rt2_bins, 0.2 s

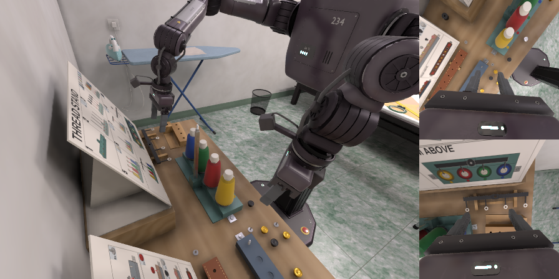R 607 -211 131, 18 0 -98, 1 -100 0, 89. L 499 257 203, 13 -22 -97, -86 -50 0, 39. Base. Camera 766 429 539, -42 -69 -60, -88 48 7

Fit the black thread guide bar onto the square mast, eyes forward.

0 135 116 103 128 129 127 48 128 128 128 128 128 128 165 128 128 128
